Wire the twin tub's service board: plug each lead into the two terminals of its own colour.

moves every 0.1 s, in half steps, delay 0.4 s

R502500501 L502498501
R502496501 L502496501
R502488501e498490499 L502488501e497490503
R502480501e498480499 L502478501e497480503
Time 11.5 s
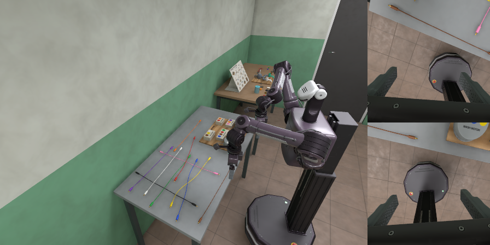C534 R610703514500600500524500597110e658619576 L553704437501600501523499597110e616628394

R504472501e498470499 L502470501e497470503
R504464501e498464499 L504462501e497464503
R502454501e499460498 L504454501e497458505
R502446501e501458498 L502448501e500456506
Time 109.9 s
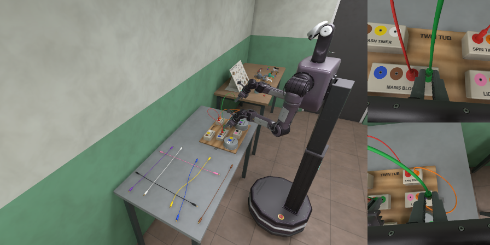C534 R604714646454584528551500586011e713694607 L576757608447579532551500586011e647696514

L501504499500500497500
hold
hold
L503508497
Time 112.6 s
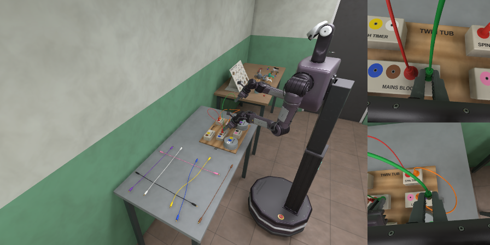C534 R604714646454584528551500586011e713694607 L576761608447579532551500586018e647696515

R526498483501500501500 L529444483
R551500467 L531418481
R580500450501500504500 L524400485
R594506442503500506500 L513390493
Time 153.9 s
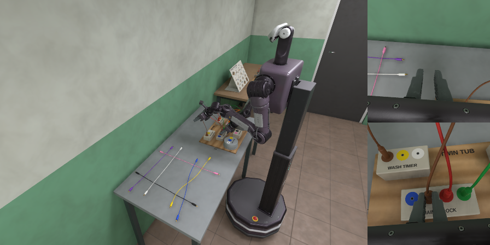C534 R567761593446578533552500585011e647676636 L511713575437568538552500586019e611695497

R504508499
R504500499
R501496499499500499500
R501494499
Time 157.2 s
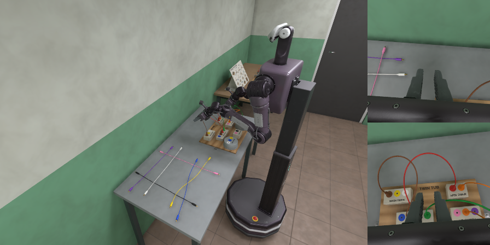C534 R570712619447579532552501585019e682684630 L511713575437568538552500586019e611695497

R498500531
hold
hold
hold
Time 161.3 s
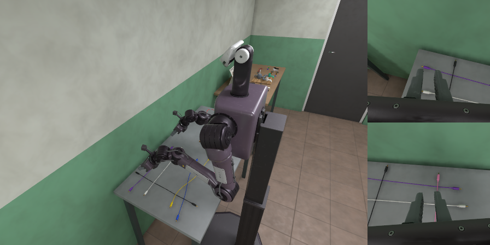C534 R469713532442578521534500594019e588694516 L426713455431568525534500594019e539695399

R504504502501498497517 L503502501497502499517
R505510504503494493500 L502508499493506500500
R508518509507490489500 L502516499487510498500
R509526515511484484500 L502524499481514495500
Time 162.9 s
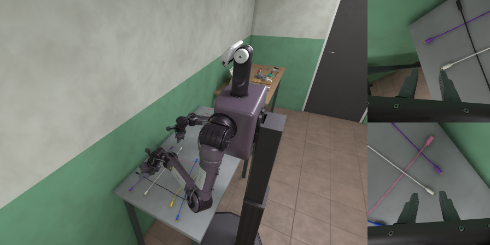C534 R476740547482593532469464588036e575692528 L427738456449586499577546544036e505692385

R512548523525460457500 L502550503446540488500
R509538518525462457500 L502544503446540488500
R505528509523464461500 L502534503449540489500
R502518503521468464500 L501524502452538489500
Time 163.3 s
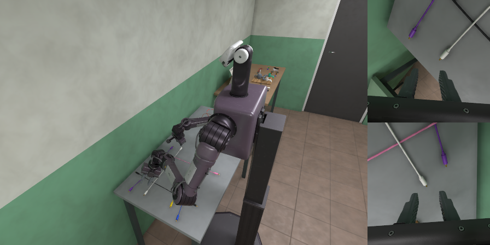C534 R480754554502587548432466565036e564685538 L427751457453585477588548497036e490688390

R503508501518474471500 L501516502457534491500
R501500497514478477500 L501510502464528494500
R501498497510484482500 L503504501471522494500
R502498499507490489500 L503498501478516494500
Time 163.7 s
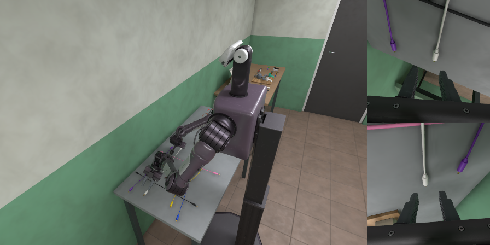C534 R481764559512572568407485532036e548679538 L427762458449574457582526448036e482684405

R502496499503494493500 L503498501484512496500
R502498499 L502498499490508499500
hold
L502498499
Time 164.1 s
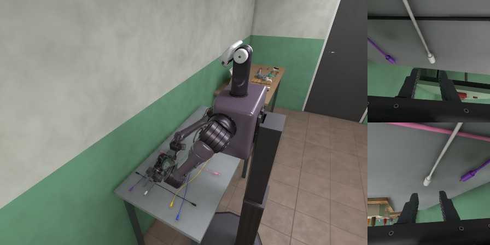C534 R481764559512563577402498518036e543678536 L426764458443565449571507430036e481683411

hold
hold
B500500504
B500501515
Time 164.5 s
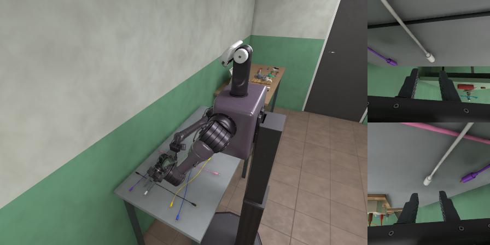C534 R481764559512562578401500515036e542678535 L426764458441562448566500425036e480682413

B500502524
B500502523
hold
hold
hold
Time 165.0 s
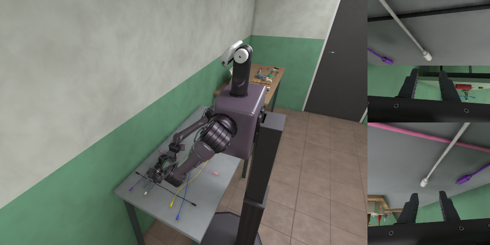C534 R476765556509562578401500511036e539678534 L426764452443562445569500428036e482682409

hold
hold
hold
hold
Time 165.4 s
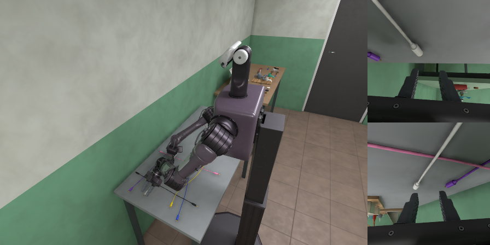C534 R474764553508562578400500510036e537678533 L425764449444562445571500429036e482682407

hold
hold
hold
R509498504 L502498508
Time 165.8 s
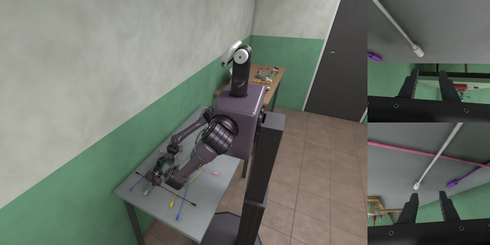C534 R474764554508562578400500510036e537678533 L426764449444562444571500429036e482682407

R517496511500502500500 L503498519
R524496519 L506496529
R525498523500502500500 L506496533
R526498520500502500500 L505498531500502500500
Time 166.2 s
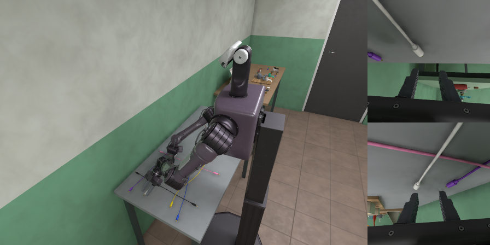C534 R474764554508562578400500509036e537678533 L426764449444562444571500429036e482682407

R520498512500502500500 L505498522
R510498506 L503498510
L501498502500500500500
R501496497
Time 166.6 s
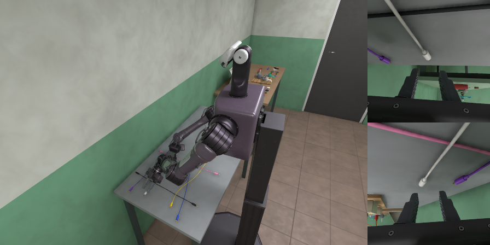C534 R479764559509562578401500511036e542678538 L426764457444562445570500429036e484682415

hold
hold
R503502501 L500500496
R502506504 L499506494
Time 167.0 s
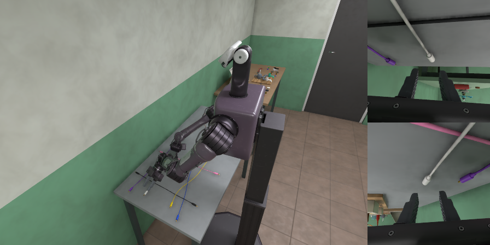C534 R480764559509562578401500512036e543678539 L426764459444562445570500429036e484682417

R503512505 L495514491
R502520504501500502500 L495522491
R502526504 L496524493
R501524502 L500524496
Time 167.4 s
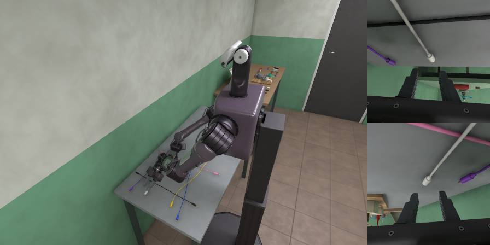C534 R480765560509562578401500512036e542678538 L426765458444562445570500429036e484682417

R503518501 L501518497
R502510499500500500478 L503512496500500500478
R501504497
L502500499
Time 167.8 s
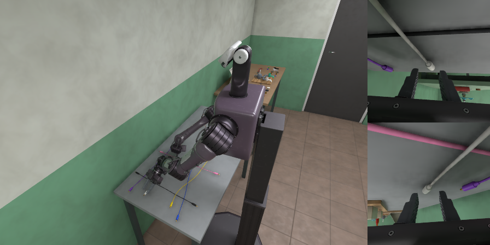C534 R480770561509561578401500512036e540678536 L425770457444561445570500429036e486682422

hold
L501498497
hold
R502498499500500500493 L503498496500500500493
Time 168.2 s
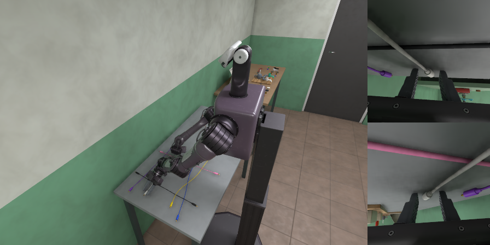C534 R481772561509561578401500512023e539678534 L425772457444561444570500429036e488681424

R502498499500500500493 L503498496500500500493
R503498501500500500494 L503498496500500500494
R503498501500500500495 L503498496500500500495
R503498501501500502495 L501496497500500500495
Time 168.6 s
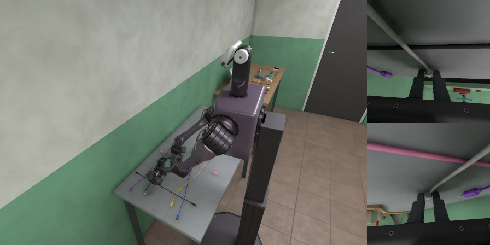C534 R480772561509561578401500512011e539678534 L425772457444561445570500429012e488681424

R502494499 L501492497
R504488498 L501488497
R504484498497504504500 L501484497505498502500
R504482498496508509500 L503480496510494502500
R504482498492512515500 L502482495517488502500
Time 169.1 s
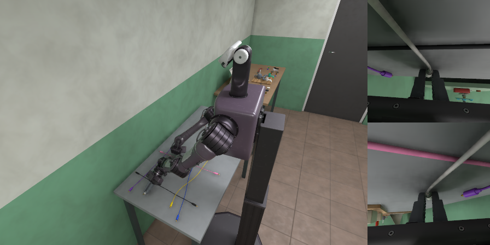C534 R480772561509561578401499512011e539678535 L425772457444561445570500429011e487682423

R503484496488516520500 L503484496525482505500
R499480494484522526500 L504480498531478507500
R496474488482528534500 L504474498538474507500
R493466483478532541500 L504466498545468508500
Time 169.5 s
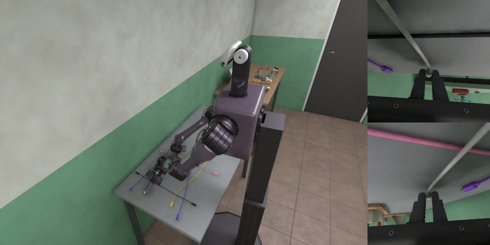C534 R480769561509563577401496515011e541678537 L425769457445563446572503430011e486682419

R492458480476536544500 L504458500551464507500
R488448477473538548500 L504448503554462508500
R484442474474538550500 L504442503555460510500
R482438473474540550500 L505440504556460512500
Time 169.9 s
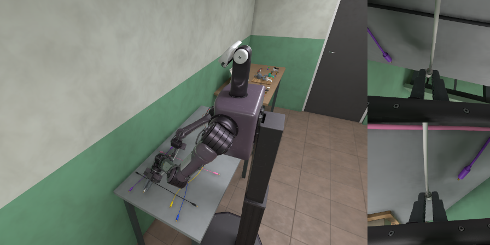C534 R480764559506575566410476536011e553680543 L425764457451575455583524449011e485685404

R481438472474540550500 L505440506555460510500
R480438470474538550500 L505438506555460510500
R480438470474538550500 L504438507555460510500
R481438472472540551500 L504438507555462510500
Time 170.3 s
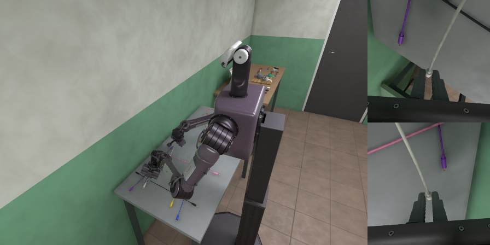C534 R477753554493587549437458565011e567684541 L426753458457587475590542490011e493689392

R481438472474540550500 L505438509555462510500e583522517
R480436470474538550500 L505438509556460512500
R478436471473536548500 L505440509553462511500
R479440473476534544500 L504440507550464510500
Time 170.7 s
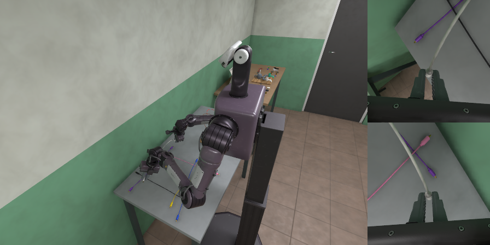C534 R473741549475589537472457586011e575688537 L427741459455589497585544530011e503692388

R479444473478532541500 L501444506545468508500
R483452475482526534500 L501452506538472507500
R485460481485522528500 L501460506531478507500
R490470485489516522500 L502470504524484503500
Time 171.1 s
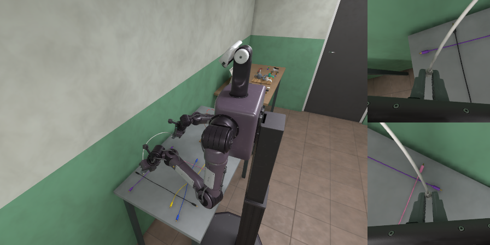C534 R468727543452583530513473595011e584689532 L427727461446582519567528569011e523696393

R493478490494512514500 L501478502517488502500
R496486493497506508500 L503486501510494502500
R499492494498502505500 L502492499505498502500
hold
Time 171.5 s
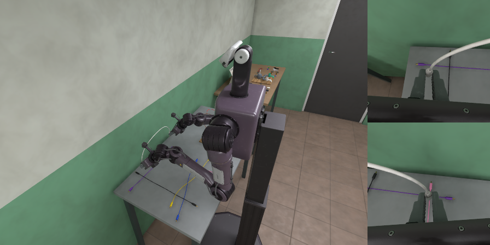C534 R463716537437571530539496592011e587687534 L427716462436571529547506588011e538696403

hold
hold
hold
hold
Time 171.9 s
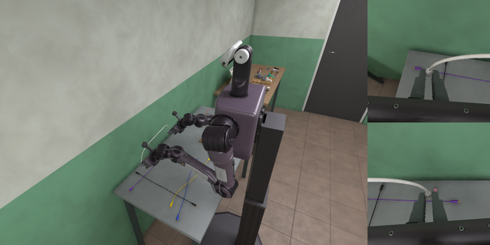C534 R463713536434568531543501590011e587687536 L427713463434568532543500590011e540695404

B499498500
B497493498
B494486496
R505498502500500500500 B491479494
B489472492
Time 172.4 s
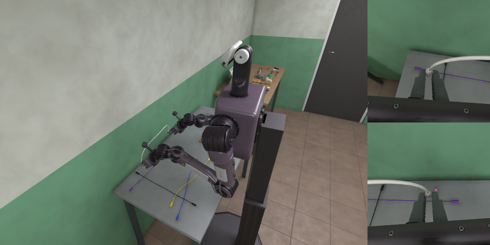C534 R463713536434568531543501590011e587687536 L427713463434568532543500590011e541695404

B486465490
B483460489
B480455487
B479450486
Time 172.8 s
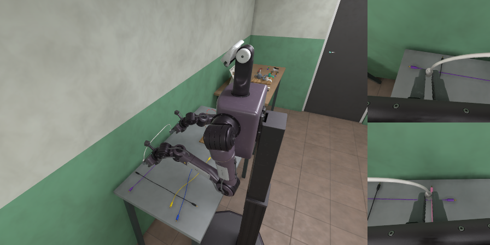C534 R469713542435568532545500590011e596687542 L433713469435568533545500590011e547695411

B477446485
B475443484
B474441483
B474439482
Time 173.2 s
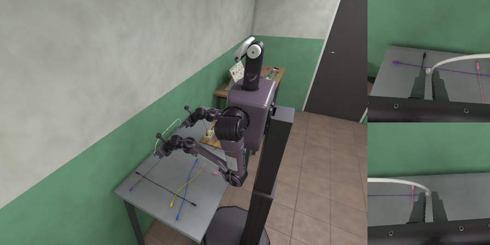C534 R488713559436568534548501588011e616687554 L449713487436568535548500588011e562695426

B474439482
B474439483
B474440483
B475441483
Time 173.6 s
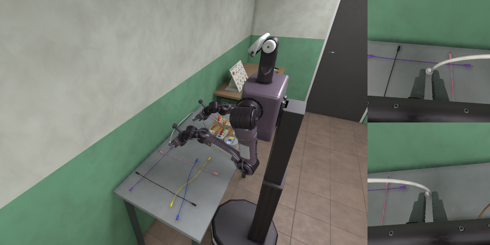C534 R512713578437568537552501586011e636687566 L470713508438568538552500586011e577695439

B476444484
B478447485
B479452486
B482457488
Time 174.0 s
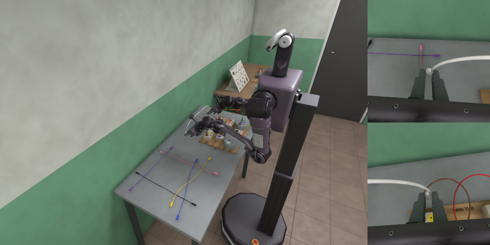C534 R542713600439568540556501583011e665687581 L496713533440568541556500583011e599695458

B484462489
B487468491
B489475493
B492482495
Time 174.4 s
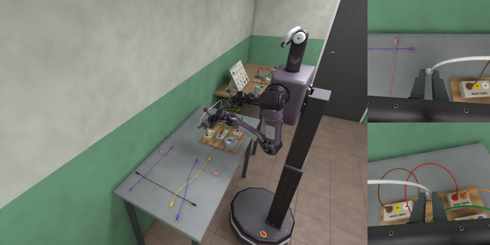C534 R569713618441568543560501580011e691687593 L520713553441568544560500580011e619695473

B495489497
B498495499
hold
hold
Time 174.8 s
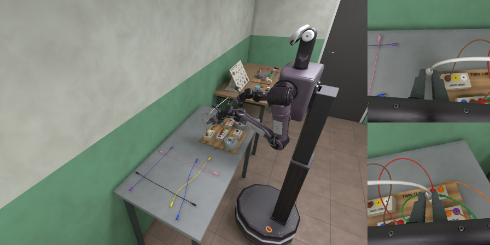C534 R586713629442568545562501578011e707687600 L535713565443568545562500578011e632695482

hold
R504498499
hold
hold
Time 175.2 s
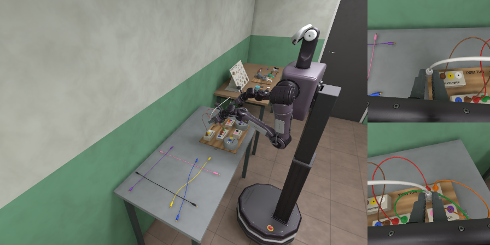C534 R589713630443568545563501578011e710687601 L538713566443568546563500578011e635695484

hold
hold
hold
R486498483 L488496489496496495500
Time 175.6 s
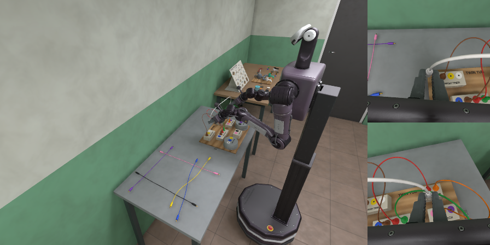C534 R589713630443568545563501578011e710687601 L538713567443568546563500578011e635695484

R466498466499498498500 L473494481494492490500
R438498443499496496500 L455492475490488485500
R412500422498496494500 L446492470486486480500
R400498411496494493500 L451492471487486482500
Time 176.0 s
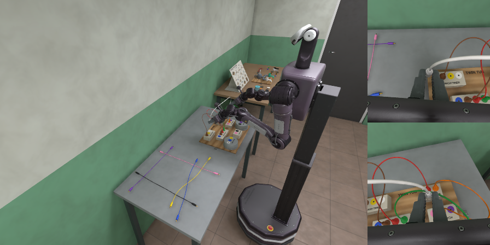C534 R589713630443568545563501578011e710687601 L538713567443568546563500578011e635695484

R398498408495492494500 L464494476491490487500
R407504413495492494500 L484496485
R421516426495492494500 L499496493499498498500
R439540457495492494500
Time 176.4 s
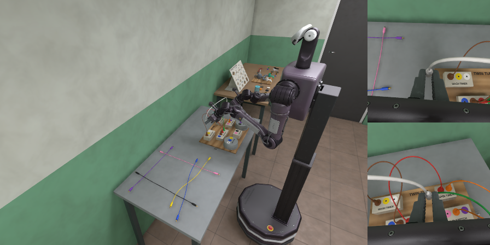C534 R577713619444570543561500579011e695687606 L530712562448577536556500583011e620696487

R454564487495492494500
R467584507496494495500 L503498503
R475592516497496497500
R486596515496496498500 L503498500
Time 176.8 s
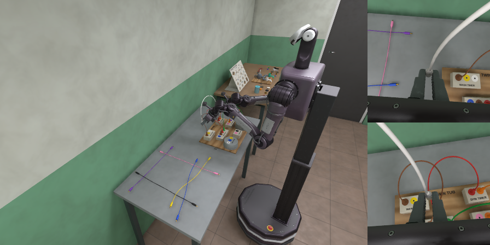C534 R555715601446575538557499582011e672687601 L524712559451582530552500585011e611696486

R498594507e490500485
R505578503 L504498499501500502500
R507560502500500500500
R506536500
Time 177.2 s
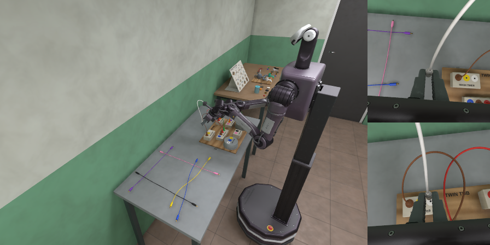C534 R545735601448578533553499585011e664689591 L524711559451582530552500585011e610696486

R503514500
R503502500
hold
hold
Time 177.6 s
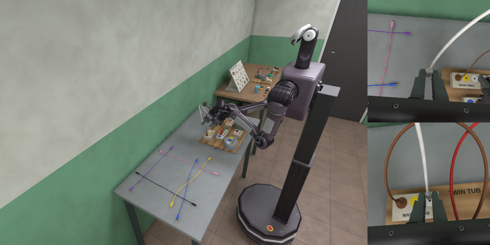C534 R545750602448579532552500585011e663689589 L524711559451582530552500585011e611696486

hold
hold
R504498502 L504498502
hold
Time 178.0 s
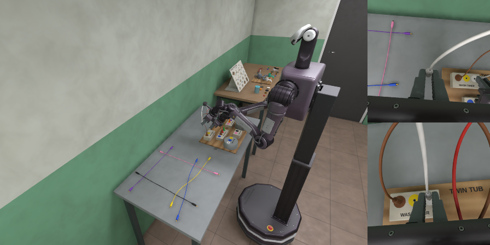C534 R545752602448579532552500585011e662689589 L524712559451582530552500585011e611696486

R504498502
hold
hold
R503500497
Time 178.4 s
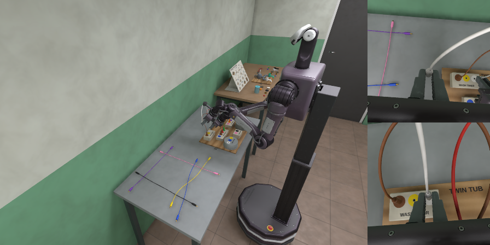C534 R545752602448579532552500585011e662689589 L525711559451582530552500585011e611696486

R502504496
R502508496
R502510499
R502512499
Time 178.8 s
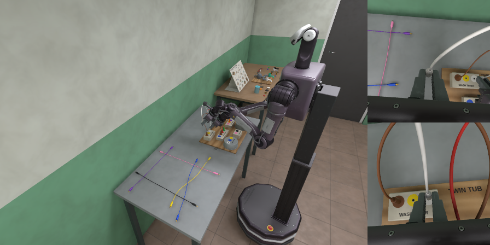C534 R545752602448579532552500585011e663689589 L525711559451582530552500585011e611696486

R502510499
R502508499
R502504499
R504504499
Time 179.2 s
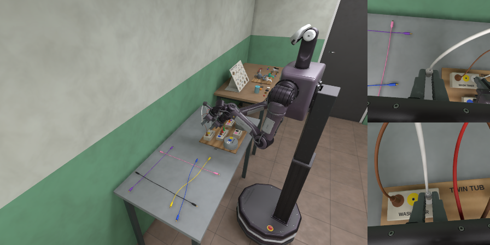C534 R545754602448579532552500585011e662689588 L525711559451582530552500585011e611696486

L503498500
hold
hold
R504506499
